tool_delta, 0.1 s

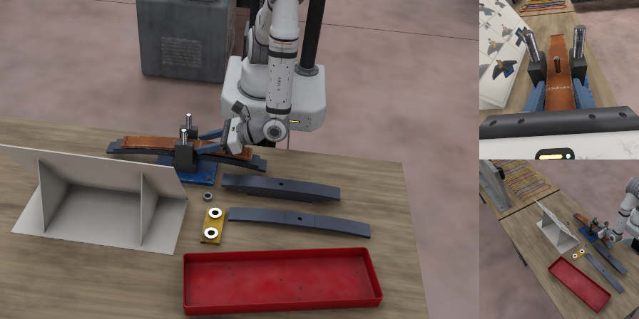R -53 967 1129, -90 42 10, 11 0 99, 45. Base. Camera 1059, 4 67 74, 100 -6 0

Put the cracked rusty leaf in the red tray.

R534500484500503501490 B500500500
